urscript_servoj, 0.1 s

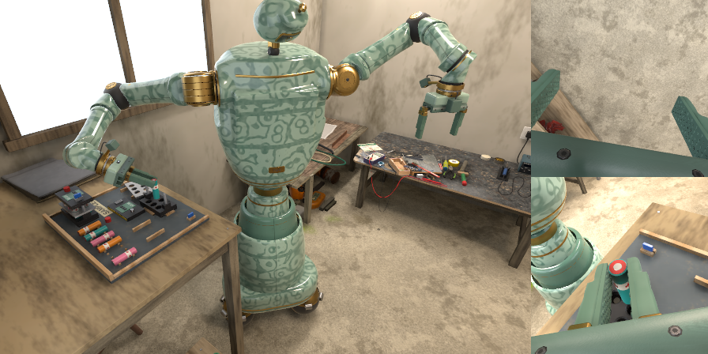R joints 112 121 -121 107 -71 101 -139, 235 -415 125, 13 88 -46, 99 -13 2, 17. L joints 26 122 -19 120 144 -90 43, 341 455 252, 0 0 -100, 0 100 0, 110. Torso joints 281. Base. Camera 1129 -240 629, -85 17 -50, 20 98 0
servoj([1.9568, 2.1199, -2.1189, 1.8741, -1.2346, 1.7631, -2.4346]) # right
rq_move(216) # right
servoj([0.4546, 2.1316, -0.3240, 2.0915, 2.5151, -1.5737, 0.7512]) # left
rq_move(0) # left
set_torso([0.281])
set_base([0.000, 0.000, 0.0000])

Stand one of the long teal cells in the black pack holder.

servoj([1.9589, 2.1562, -2.1995, 1.9010, -1.2102, 1.7158, -2.4483]) # right
rq_move(255) # right
servoj([0.4519, 2.1313, -0.3220, 2.0916, 2.5138, -1.5731, 0.7525]) # left
set_base([0.000, 0.000, 0.0004])
